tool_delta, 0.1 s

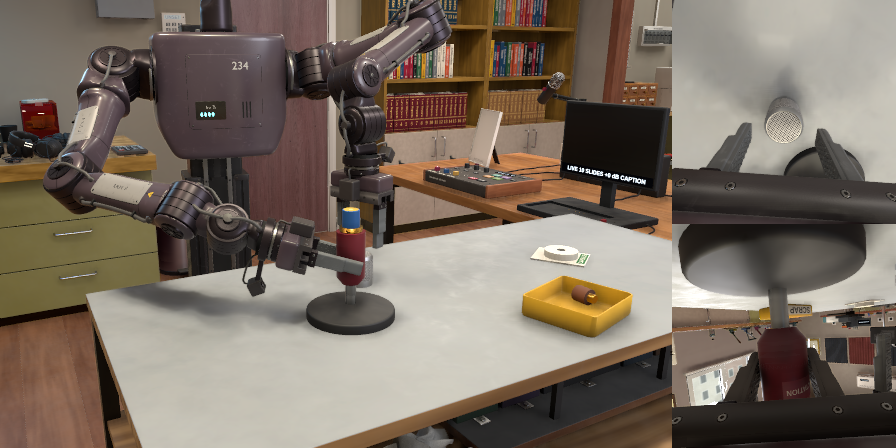R 29 318 935, 97 26 -1, 1 0 100, 46. L 45 322 1088, 0 100 0, 76 0 -65, 68. Base. Camera 1212, 0 26 96, 100 0 0

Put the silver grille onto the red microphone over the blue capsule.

R501500501500500500492 L500500505500500500500 B500500500
